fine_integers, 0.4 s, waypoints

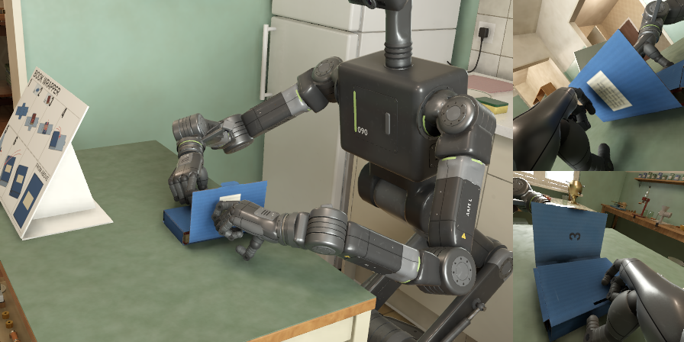R 541 -64 21, -8 51 -86, 74 60 28, 34, tips 15 13 109, 15 80 110, 7 44 74, -10 40 66, -22 39 60. L 588 110 37, 35 -57 -74, -40 63 -67, 32, tips 16 -14 109, 15 -79 109, 7 -43 75, -10 -40 66, -21 -39 60. Base. Camera 1144 1033 589, -52 -78 -35, -84 54 5
54136,-6408,2126,-11087,-25467,-6414,3373,1541,1327,10923,1526,8015,11007,651,4386,7385,-986,4048,6563,-2158,3943,5953,58783,10973,3735,-7734,26559,-10179,3224,1554,-1425,10864,1544,-7949,10939,653,-4348,7457,-969,-4000,6576,-2139,-3873,5957,0,0,0

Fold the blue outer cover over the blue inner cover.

54137,-6544,2006,-11791,-25243,-6530,3304,1601,1324,10923,1512,7853,11051,652,4387,7395,-986,4048,6547,-2130,3916,5907,58831,6367,3176,-7931,26709,-9736,3238,1572,-1401,10899,1515,-7966,10905,654,-4349,7422,-975,-4000,6577,-2094,-3879,5894,3,-6,-1
